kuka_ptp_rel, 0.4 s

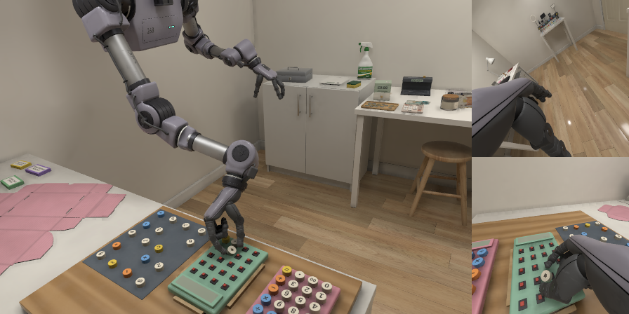R joints 20 4 54 -39 -83 156, 497 -447 60, 42 -33 -85, -73 -68 -10, 16, tips 15 25 124, 22 68 125, 5 44 74, -11 40 66, -27 38 60. L joints -40 50 136 13 -55 42, 326 366 202, 0 0 -100, -100 0 0, 96, tips 15 12 123, 26 -105 124, 5 -106 125, -16 -106 122, -40 -102 103. Torso joints 692. Base. Camera 800 -1012 588, -39 82 -42, 91 40 -8

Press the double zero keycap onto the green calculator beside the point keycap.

R: PTP_REL {A1 0.35, A2 0.02, A3 -1.76, A4 -0.12, A5 1.11, A6 0.88}
R: GRIP(16.2)
L: PTP_REL {A1 0.05, A2 -0.06, A3 0.00, A4 0.02, A5 -0.04, A6 -0.06}
